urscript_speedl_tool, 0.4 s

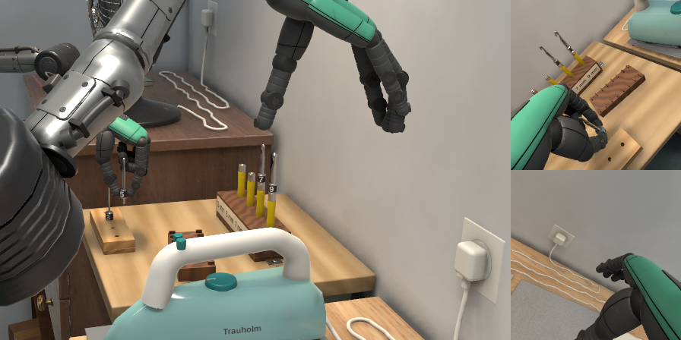R 73 170 706, 0 100 0, 98 0 22, 96, tips 15 -12 123, 21 106 124, 4 106 125, -13 107 122, -28 104 102. L -192 409 1164, 0 100 -10, -100 0 0, 1, tips 15 -35 124, 16 -58 125, 6 -44 68, -9 -40 61, -21 -40 55. Base. Camera 1311, 1 30 95, 100 -4 0

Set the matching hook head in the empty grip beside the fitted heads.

speedl(in_tool([0.000, 0.000, 0.000, 0.00, 0.00, 0.00]), a=5) # right
rq_move(0) # right
set_thumb([0.000, 0.000, 0.000]) # right
set_index([0.000, 0.000, 0.000]) # right
set_middle([0.000, 0.000, 0.000]) # right
set_ring([0.000, 0.000, 0.000]) # right
set_little([0.000, 0.000, 0.000]) # right
speedl(in_tool([-0.085, -0.192, -0.071, 0.04, 0.00, -0.08]), a=5) # left
rq_move(254) # left
set_thumb([0.000, 0.000, 0.000]) # left
set_index([0.000, 0.000, 0.000]) # left
set_middle([0.000, 0.000, -0.007]) # left
set_ring([-0.002, -0.002, -0.004]) # left
set_little([-0.001, -0.003, -0.006]) # left
set_base([0.000, 0.000, 0.000])
